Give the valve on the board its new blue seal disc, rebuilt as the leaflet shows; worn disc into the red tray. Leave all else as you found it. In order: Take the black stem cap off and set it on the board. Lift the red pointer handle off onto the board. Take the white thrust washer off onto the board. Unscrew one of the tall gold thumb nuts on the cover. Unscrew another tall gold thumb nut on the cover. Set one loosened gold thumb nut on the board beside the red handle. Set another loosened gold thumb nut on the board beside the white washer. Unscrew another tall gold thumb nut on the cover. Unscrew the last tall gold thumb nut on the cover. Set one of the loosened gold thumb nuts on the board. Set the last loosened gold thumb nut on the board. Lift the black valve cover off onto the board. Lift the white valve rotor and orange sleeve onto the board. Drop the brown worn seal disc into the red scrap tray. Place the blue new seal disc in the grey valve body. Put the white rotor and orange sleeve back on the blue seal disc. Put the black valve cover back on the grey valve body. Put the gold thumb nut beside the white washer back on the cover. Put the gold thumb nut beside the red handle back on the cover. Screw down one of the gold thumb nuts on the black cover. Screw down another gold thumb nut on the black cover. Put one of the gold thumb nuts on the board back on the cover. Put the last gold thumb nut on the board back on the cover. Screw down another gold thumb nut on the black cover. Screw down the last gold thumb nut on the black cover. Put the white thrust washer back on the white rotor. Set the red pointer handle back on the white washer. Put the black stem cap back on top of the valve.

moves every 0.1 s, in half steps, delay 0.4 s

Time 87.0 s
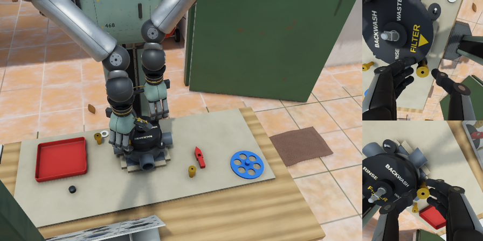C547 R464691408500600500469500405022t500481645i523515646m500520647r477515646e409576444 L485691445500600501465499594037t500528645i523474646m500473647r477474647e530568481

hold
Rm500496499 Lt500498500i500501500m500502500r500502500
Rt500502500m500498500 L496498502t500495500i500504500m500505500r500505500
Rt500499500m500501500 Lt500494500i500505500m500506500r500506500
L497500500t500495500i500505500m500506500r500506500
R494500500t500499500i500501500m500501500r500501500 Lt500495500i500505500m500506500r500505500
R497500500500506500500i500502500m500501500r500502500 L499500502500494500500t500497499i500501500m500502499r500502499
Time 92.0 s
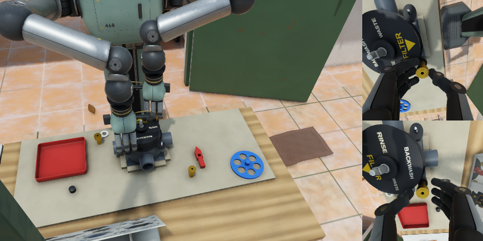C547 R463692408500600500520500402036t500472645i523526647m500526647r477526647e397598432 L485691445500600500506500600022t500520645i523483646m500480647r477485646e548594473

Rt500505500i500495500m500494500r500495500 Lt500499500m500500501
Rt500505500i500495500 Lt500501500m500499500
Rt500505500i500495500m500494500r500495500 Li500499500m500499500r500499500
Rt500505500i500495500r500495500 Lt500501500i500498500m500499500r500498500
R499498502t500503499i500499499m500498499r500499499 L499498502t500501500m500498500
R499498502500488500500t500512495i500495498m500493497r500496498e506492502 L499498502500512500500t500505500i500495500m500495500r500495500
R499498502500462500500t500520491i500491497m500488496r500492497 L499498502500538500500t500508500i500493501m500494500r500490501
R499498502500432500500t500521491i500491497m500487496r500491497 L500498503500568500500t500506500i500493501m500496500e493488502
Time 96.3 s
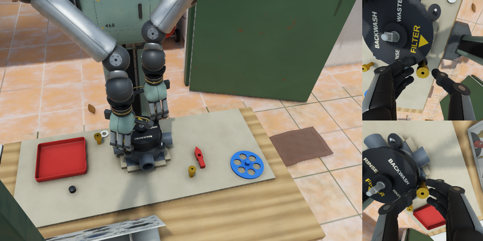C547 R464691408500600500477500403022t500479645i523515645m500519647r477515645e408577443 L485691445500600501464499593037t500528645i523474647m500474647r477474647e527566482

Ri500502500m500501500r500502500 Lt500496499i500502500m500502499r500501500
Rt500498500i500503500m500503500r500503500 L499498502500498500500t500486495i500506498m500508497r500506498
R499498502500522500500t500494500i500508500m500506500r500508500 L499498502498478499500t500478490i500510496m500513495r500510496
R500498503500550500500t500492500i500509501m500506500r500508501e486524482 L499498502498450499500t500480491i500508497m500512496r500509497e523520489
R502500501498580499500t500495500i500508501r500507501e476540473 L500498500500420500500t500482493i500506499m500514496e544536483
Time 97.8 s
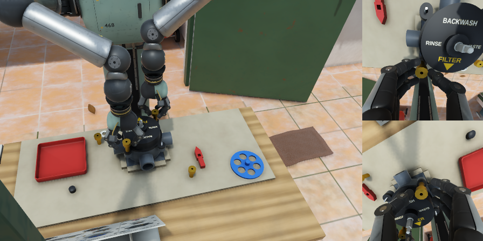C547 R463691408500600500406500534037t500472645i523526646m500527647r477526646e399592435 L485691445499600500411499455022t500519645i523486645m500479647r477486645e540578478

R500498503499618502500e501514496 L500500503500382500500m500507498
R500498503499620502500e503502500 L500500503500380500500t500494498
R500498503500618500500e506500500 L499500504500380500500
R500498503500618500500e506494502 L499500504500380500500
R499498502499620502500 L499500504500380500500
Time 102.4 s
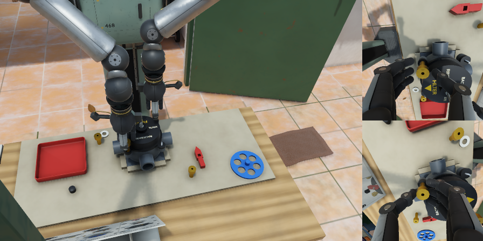C547 R464691408500600500474500597022t500479645i523516646m500519647r477517646e407577443 L485691445500600500487500401037t500528645i523474646m500474646r477474646e540579477

R497500503501388498500i500498500r500498499e503502500 L499498502499612502500
R496500505500386500500i500499500r500499500e501506496 L499498502499614502500
R495498503500386500500t500506498i500501500m500494498r500501500e503504497 L497498503500614500500
R495500503500386500500e504504498 L497498503500614500500
R495500503501386498500t500505499e503506497 L500498503500614500500
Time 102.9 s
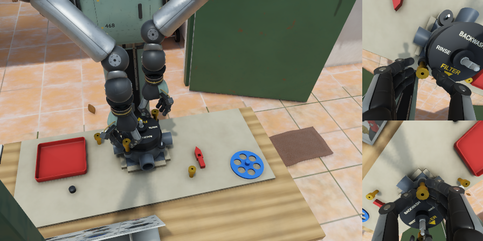C547 R464691408501600501403500525021t500480645i523514645m500519647r477515646e408577444 L485691445499600500407500463037t500528645i523474646m500474646r477474646e536574479

R495498503501386498500t500506498e501506496 L499498502500614500500e490494502
R495500503500394500500t500508498e503506497 L499498502500608500500
R495500503500408500500e501508496 L499498502500592500500
R495500503500430500500 L497498503500568500500
R493500502500464500500t500507498 L497498503500536500500
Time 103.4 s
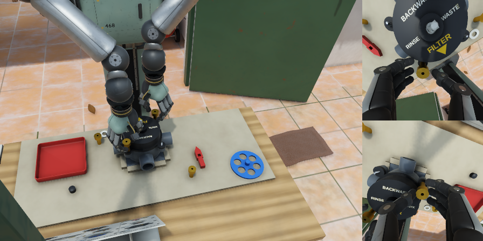C547 R464691408500600501424501435022t500479645i523515645m500518647r477515646e408577444 L485691445500600500416500555037t500528645i523474646m500474646r477474646e531569481

L499498502500512500500
Rt500505498 L499498502
hold
Rr500501500
Lt500499500i500497500m500502500r500497500
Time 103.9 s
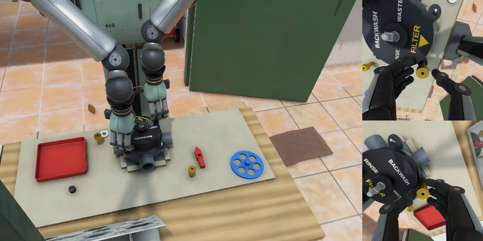C547 R464691408500600500477500403021t500480645i523515645m500519647r477515646e408577444 L485691445500600500465500594037t500528645i523474646m500474646r477474646e529567482

Rt500506498r500499500 Lt500491500m500509500
Rt500507498i500499500m500493498r500499500 Lm500508500
Rm500492498
Lm500504500
Lt500494500m500506499
Rt500506498m500493498 Lt500492500m500509499
Ri500501500 Lt500490499m500511498
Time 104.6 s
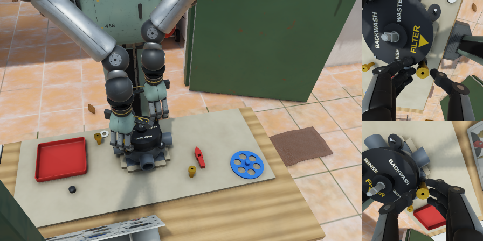C547 R464691408500600500476500403022t500480645i523515645m500519647r477515646e408577444 L485691445500600500465500594025t500523645i523471646m500479647r477471646e529567482

Rt500505498m500494498r500501500 Lt500489498m500512497
Lt500488496m500514495
Lt500488495m500516493
Rt500506498m500493498
Rt500508498i500499500m500492498r500499500
R494498500t500509497r500498499
R494498500500500500500t500504499m500496499r500499500 L499500502500484500500
Rt500499500i500501500m500499500r500501500 L499500502500462500500
Rm500501500 L497500500500434500500e523522489
Rt500499500i500502500r500502500 L497500500500410500500e541540480
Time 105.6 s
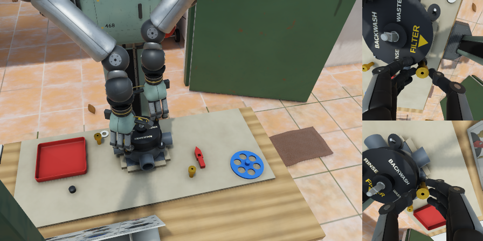C547 R464691408500600500476500403021t500480645i523515645m500519647r477516646e408577444 L485691445500600501465500594022t500520646i523471646m500480647r477471646e529567482

Rt500499500i500502500m500501500r500502500 L499500502500396500500
Rt500498500i500503500m500502500r500503500 L500500500498396499500
R499500502499518502500t500495499i500507500m500505499r500507500 L499500502498396499500
R499498502499544502500t500493500i500509501m500506500r500508501e487526481 L499500502500394500500
R502498501500574500500r500507501e469550465 L499500502500394500500
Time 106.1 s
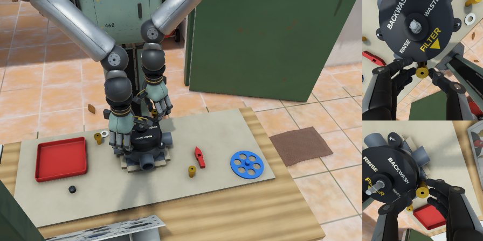C547 R463691408500600500477500403025t500478645i523516645m500520647r477516646e408577444 L485691445499600501420499560022t500520645i523471646m500480647r477471646e534572480

R502500501500600500500t500497500i500505501m500502500e469556465 L499500502501396498500
R499500502500614500500 L500500503501394498500
R499498504499618502500 L500500503498394499500
R500496503499618502500r500501500 L499498504498394499500e507518492
R500498503499618502500 L499496504500394500500
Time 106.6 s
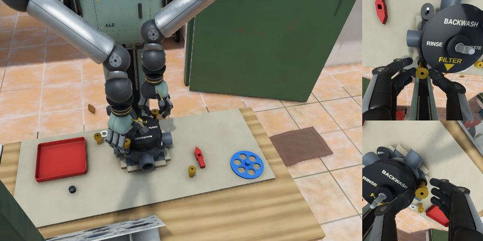C547 R463692408500600501431500428037t500471645i523525646m500526647r477525646e402584438 L485691445499600500410500457022t500520645i523471646m500480647r477471646e541579477

R500500503499618502500e495522490 L500496503500394500500
R500498503499614502500 L500494503500398500500
R500496503500614500500 L499494502500398500500e505514494
R500500503500618500500 L497494503500396500500
R499500502499618502500e501514496 L497494503500412497500
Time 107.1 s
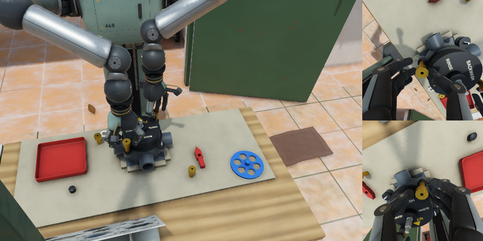C547 R463692408500600500402500519037t500471645i523526647m500526647r477526646e399591435 L485690445500600500477500403022t500520645i523471646m500480647r477471646e544583476

R499500502499618502500e506502500 L499492502500440500500e497500500
R500496503499618502500e504504498 L500492503500466500500e495490503
R499498504499620502500e506502500 L500492503
R500498503500618500500e504500501 L500492503500498500500
R500498503500620500500e506496502 L499492502
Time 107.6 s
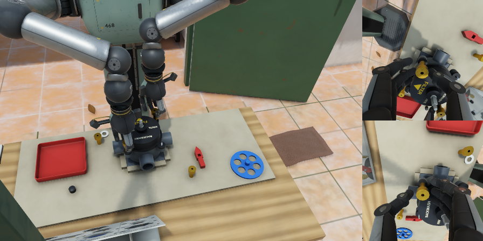C547 R463692408500600500482500598037t500471645i523526647m500526647r477526646e397596433 L485689445500600500563500423022t500520645i523471646m500480647r477471646e546587475

R499498502499618502500e506502500 L499494502
R499498502499620502500e506500500 L499494502
R499500502500618500500e504504498 L500494503
R500498503500618500500e504498501
R500498503499620502500e504506498
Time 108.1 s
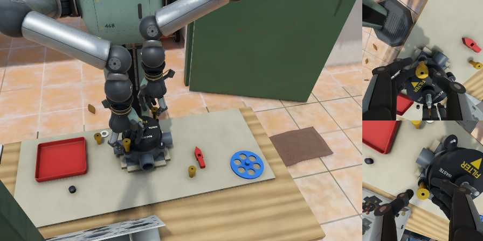C547 R463691408500600500574500568037t500471645i523526647m500526647r477526646e397596433 L485688445500600500568500427022t500520645i523471646m500480647r477471646e545586476

R500498503499620502500e506502500
R497500503500618500500e501504498
R499498502499618502500e503502500
R500498503499606502500
R500498503497586500500e501514496
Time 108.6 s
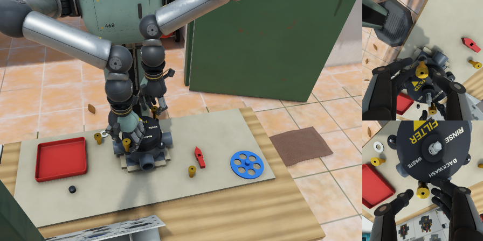C547 R463691408500600500588501453037t500471645i523526647m500526647r477526646e398596433 L485687445500600500568500426022t500520645i523471646m500480647r477471646e545585476

R497500503498556499500
R497498503500524500500
hold
R500498503500500500500
hold
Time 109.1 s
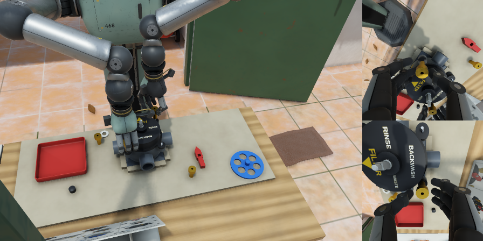C547 R463691408500600500522500402037t500471645i523526647m500526647r477526646e397598432 L485687445500600500568500426022t500520645i523471646m500480647r477471646e545585476

Rt500509500i500504500m500492500r500503500
hold
Ri500503500
Rm500496500
Rt500504500m500494499
Rt500506500m500491498
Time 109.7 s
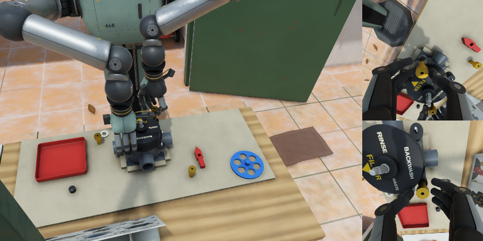C547 R463691408500600500520500402031t500474645i523528647m500523647r477528647e397598432 L485687445500600500568500426022t500520645i523471646m500480647r477471646e545585476

Rt500507499m500489497
Rt500509499m500488497
Rt500509497m500486495
Rt500510496m500485494
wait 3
R500498503500476500500 L499490502
R500498503500448500500 L500480503
R499498502500424500500e510482506 L514472502500504500500
R499498502501404498500 L530474502500512500500
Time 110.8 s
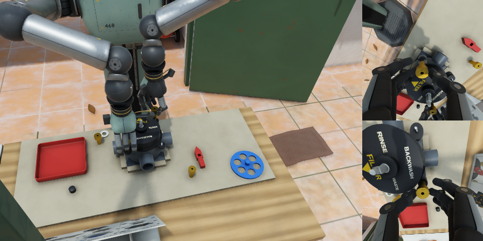C547 R463691408500600500520500402022t500480645i523529647m500520647r477529647e397598432 L485687445500600500568500426022t500520645i523471646m500480647r477471646e545585476

R500498503501394498500 L558498501500522500500
R500498503500396500500e512476511 L579528501500530500500
R500498503500394500500 L589560501500536500500
R499498504500394500500e514474512 L587584502500540500500e546542511
R497498503501394498500 L568598501500540500500e533550499
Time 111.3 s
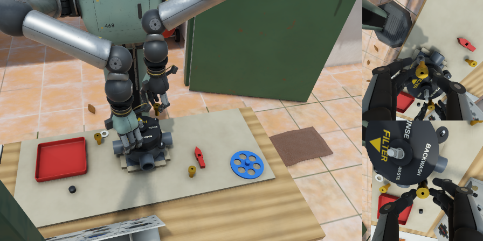C547 R463691408500600500574500433022t500480645i523529647m500520647r477529647e398594434 L490682445500600500563500422022t500520645i523471646m500480647r477471646e551583481

R497498503501394498500 L547596501498534499500
R497498503500392500500 L526582504498524499500e512560484
R497498503500394500500e513488506 L511560502498516499500e512556486
R497496503500394500500e506496502 L503534503e508540491
R497496503501396498500e503502500 L499514502e501518496
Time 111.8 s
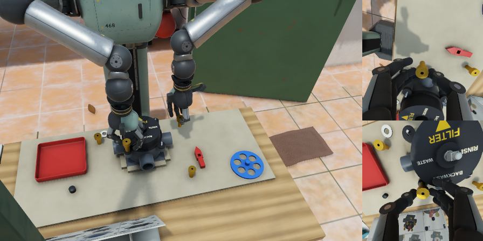C547 R464691408500600500597500525021t500480645i523529647m500519647r477529647e401586437 L511703444500600500533500406022t500520645i523471646m500480647r477471646e562595483

R497494503501394498500e501504498
R496492502500396500500e503500500 L497500503500500500500
R496492502500396500500e504498501
R499494502500400500500e506498502
R499494502500424500500
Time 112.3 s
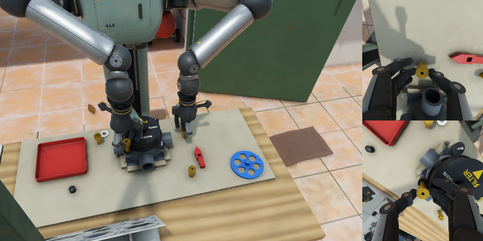C547 R464691408500600500531500595021t500480645i523529647m500519647r477529647e402584438 L514715444500600499524499403021t500519645i523471646m500480646r477471646e564603482

R499492502500454500500e503500500
R500490503500476500500e498508496
R499492502e497510495
R499494502
R499492502
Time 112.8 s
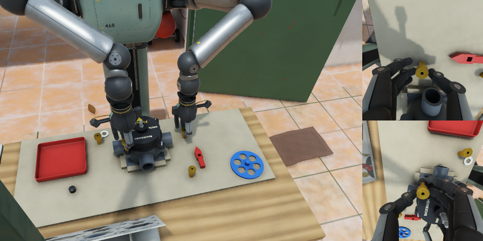C547 R464690408500600500454500589021t500480645i523529647m500519647r477529647e402583439 L514715444500600499524499403021t500519645i523471646m500480646r477471646e564603482

R497492503
hold
R499496502
hold
hold
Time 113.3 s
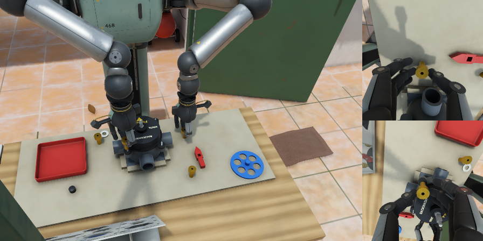C547 R464688408500600500445500583021t500480645i523529647m500519647r477529647e401583439 L514715444500600499524499403021t500519645i523471646m500480646r477471646e564603482

hold
R499490502 Lt500501500m500501500
R496480502 Lt500499500m500501500
R488472505500504500500 Lt500501500i500499500m500499500r500499500
R474470509500508500500
R450488515501516498500 Lt500501500i500498500r500498500
R428512519500522500500 Lt500501500i500498500m500499500r500498500
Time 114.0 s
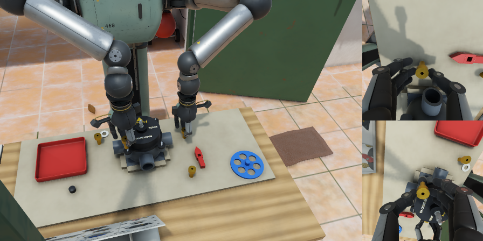C547 R464687408500600500445500583021t500480645i523529647m500519647r477529647e401583439 L514715444500600499524499403022t500520645i523471646m500480647r477471646e564603482

R415542521500528500500 Lt500505500i500495500m500495500r500495500
R414564523500532500500 Lt500514499i500492500m500490500r500491500
R426582520500528500500 L499490502t500515499i500489500m500488500r500489500
R447586515500522500500e456568477 L499478502500498500500i500493500r500492500
R469582510500514500500 L496456499500490500500t500506500r500497500
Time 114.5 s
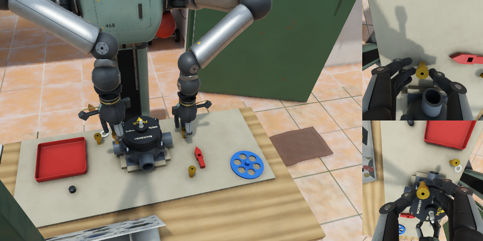C547 R452685411500600500457500590021t500480645i523529647m500519647r477529647e386583439 L514715444500600500524500403026t500522645i523469646m500478647r477469646e564603481

R486572507500508500500 L490438496500480500500i500501500
R495554503 L474418490500458500500r500502500
R500538503 L458406484500434500500i500503500r500503500e473456495
R500522503 L439404476500416500500i500503500r500503500e455456482
R499512502 L420404467500402500500i500503500r500503500e437458471
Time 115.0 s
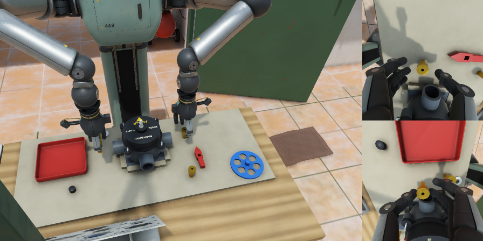C547 R437707415500600500476500597021t500480645i523529647m500519647r477529647e376598434 L513708444500600500529500404053t500536645i523459646m500466647r477459646e564598483

R497504500 L408416462501398498500i500503500r500503500e417452467
R499500502 L402430459501398498500r500503500e402450467
L404456461500404500500i500502500e403468465
L410478463498414499500e414496462
L433496473498438499500e437512466
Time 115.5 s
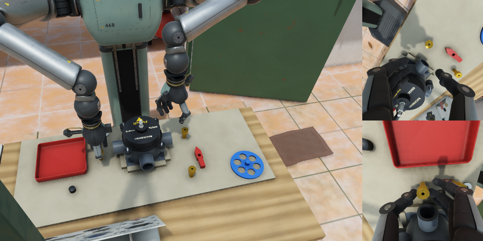C547 R437715415500600500477500597021t500480645i523529647m500519647r477529647e377602433 L498684437500600499585500447054t500537645i523463647m500465647r477462646e551586479

L458504484499460502500e458506481
L481504494499480502500
L497500500
hold
hold
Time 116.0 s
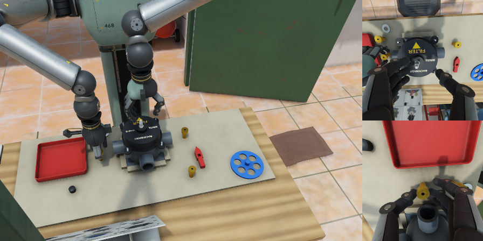C547 R436715415500600500477500597021t500480645i523529647m500519647r477529647e377601433 L476676428501600500599499515054t500537645i523465647m500465647r477464646e532583472

hold
L500498503
Rt500499500m500499500 L500504503
Rt500501500m500499500 L500514503
Rt500499500i500501500m500501500r500501500 L500528503
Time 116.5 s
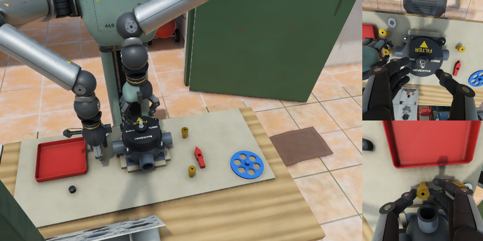C547 R436715415500600500477500597021t500480645i523529647m500519647r477529647e377602433 L474677427501600500597499524054t500537645i523465647m500465647r477464646e530582471

L502542501
Rt500499500i500502500m500501500r500502500 L503548503
Rt500499500i500502500r500502500 L502546504
Rt500495500i500505500m500505500r500505500 L500536503
Rt500490500i500506500m500509500r500506500 L500524503
Ri500504500r500504500 L500510503
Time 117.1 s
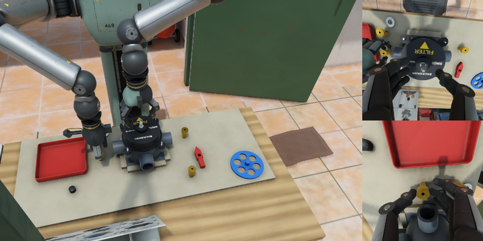C547 R436715415500600500477500597025t500479645i523530647m500521647r477530647e377602433 L474684427501600500597499524054t500537645i523465647m500465647r477464646e530588468

Ri500501500m500505500
Ri500499500r500499500
Ri500498500r500498500 Lm500499500
Ri500497500r500497500
Ri500497500r500497500
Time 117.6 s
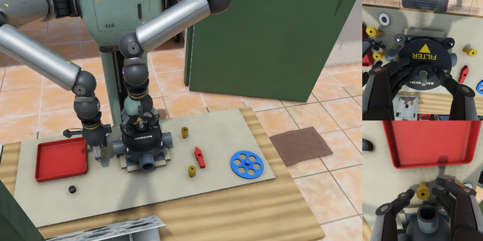C547 R436716415500600500477500597039t500472645i523535647m500528647r477535647e377602433 L474691427501600500597499524053t500537645i523465647m500466647r477464646e530591467

Ri500497500r500497500
Ri500497500r500497500
R503498503
Lm500499500
hold
Lm500498500
Rt500503500i500498500m500497500r500498500 Lt500498500i500502500m500501500r500502500
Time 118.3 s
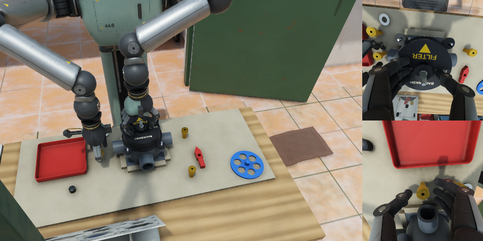C547 R436716415500600500477500597044t500468645i523531647m500530647r477531647e377602433 L474691427500600500597500524054t500537645i523465647m500466647r477464646e530591467

Rt500506500i500495500m500494500r500495500 Lt500495500i500505500m500505500r500505500
Ri500495500r500495500 Lt500491500i500509500m500509500r500508500
Rt500506500i500495500m500494500r500495500 Lt500489500i500511500m500512500r500511500
Rt500501500i500498500m500499500r500499500 L503500503t500492500i500507500m500507500r500507500
Rt500507498i500496499m500496499r500497499 Lt500489497i500505499m500504499r500505499
Rt500502500i500498500m500499500r500499500 Lt500476491i500510497m500510497r500510497
Rt500503499m500498499 Lt500464482i500517494m500519493r500516494
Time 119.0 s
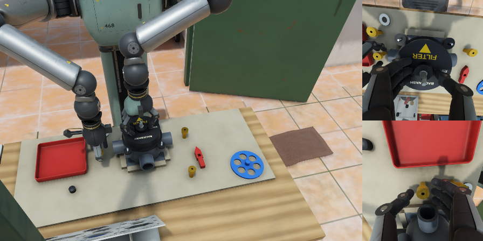C547 R437716415500600500477500597033t500474645i523526647m500524647r477526647e377602433 L474691427501600500597499524040t500530645i523472647m500472647r477471646e530591467

Rt500507498i500496499m500496499r500496499 Lm500521493r500515495
Rt500499500i500499500m500499500r500498500 Lt500467483i500512496m500526492r500512496
Rm500501500 Lt500471486i500506499m500529492r500507499
Rt500496501 Lt500473488i500504499m500528492r500505499
Rt500498501 Lt500475490i500502500m500525494r500503500
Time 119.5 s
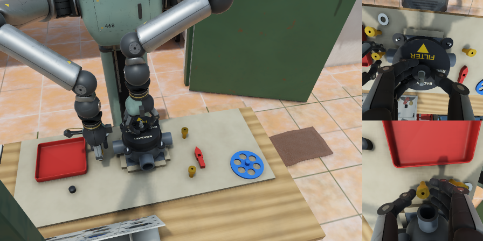C547 R437715415500600500477500597025t500478644i523522646m500521646r477523646e377602432 L475691427500600500597500524034t500522643i523487642m500471646r477486642e531591467

Lt500477491i500501500m500521496r500502500
L494498500t500478491i500500501r500501500
L494492500t500480492m500518496
L494480500t500482493i500499500m500517496r500499500e490486502
R499492502 L494462500t500484494i500498500m500521494e492474509
R497484503 L496444502t500486495r500499500
R499472504 L496432502t500487496m500521494
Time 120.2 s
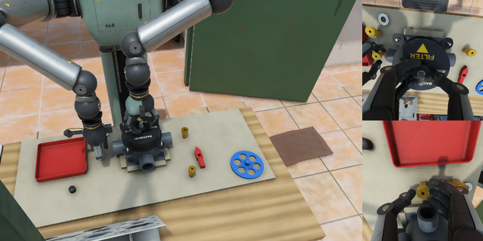C547 R437715415500600500477500597028t500476645i523522646m500522646r477522646e377602433 L475691427500600500597500524034t500523644i523488643m500471647r477487643e531591467

R500462503 L499428502
R502454501 L502428501
R503450503500502500500 L507432504t500488496e496456526
R509448505499512502500 L528446514m500520494e509452535
R519444509499526502500 L553462525e535464539
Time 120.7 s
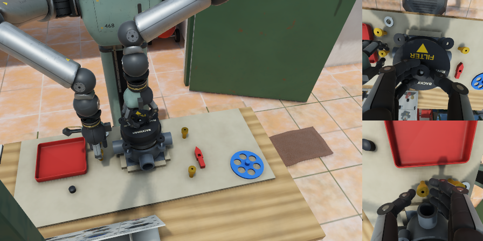C547 R436712415500600500477500597028t500476645i523522646m500522646r477522646e376600433 L474681427501600500597499523034t500522644i523486644m500470647r477485644e530585470

R536440513500544500500 L585478537e568482544
R549440517500558500500 L606494546e588496548
R556440518500568503500 L616512549e595508552
R558438519500576503500 L618530551t500489497i500499501r500499501e594518554
R558438519500578500500e546478506 L611550550e587532547
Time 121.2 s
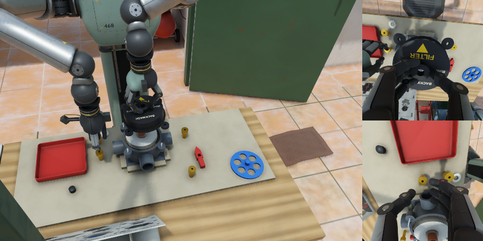C547 R439697416501600500491500600028t500476645i523522646m500522646r477522646e376592436 L481665430501600500597499523034t500522644i523486644m500470647r477485644e538573481

R559442520500578500500e550464512 L605566547i500499500
R562454523500578500500e562468512 L601574546t500488497i500501500m500521495r500501500
R568468523499578502500e568472514 L602578547m500518496e575562545
R568484523500572500500e569488510 L599580545t500489497m500516496e568566547
R564496521500564500500 L592584541t500490497i500499500m500514497
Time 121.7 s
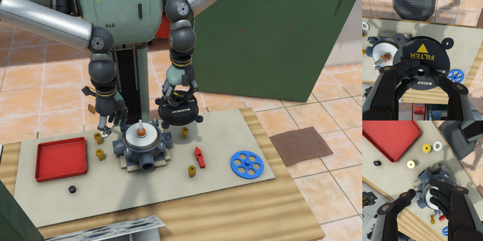C547 R455681420500600500555500584028t500476645i523522646m500522646r477522646e388585438 L512674443500600500597500524034t500523644i523485644m500471647r477485644e564579495

R546504517498548499500 L576586535t500492498r500499500e547570534
R526504510498530499500 L557582526t500493498i500498500m500513497r500498500e538578523
R509502505 L535568518t500494498
R499500502500504500500 L516552512i500498501m500512497r500498501
R496498502 L503530505m500516496
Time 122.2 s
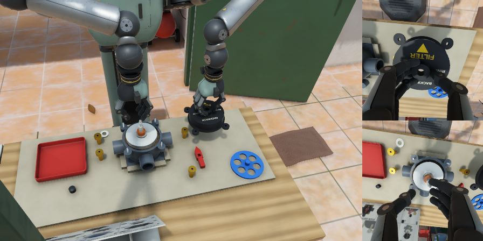C547 R473676426499600500594501533028t500476645i523522646m500522646r477522646e404582440 L539697454500600500597500524035t500523645i523485644m500471648r477485644e582597508

L499514504500500500500t500493498i500500501e503520497
Lt500492498m500516496
Lt500491498i500501500m500514497r500501500
Lm500515496
Lm500513497
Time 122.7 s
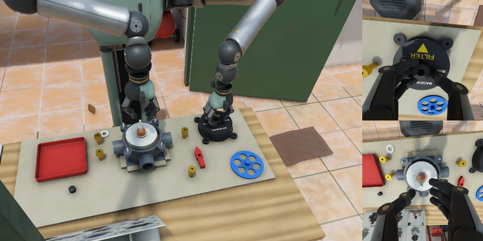C547 R475676426499600500597501523028t500476645i523522646m500522646r477522646e405583439 L547712457501600500597499524035t500524645i523483645m500471648r477482645e585606510

Lt500492498m500512497
Li500499500r500499500
R496498502 Lt500493498
R493498502
hold
Lm500514497
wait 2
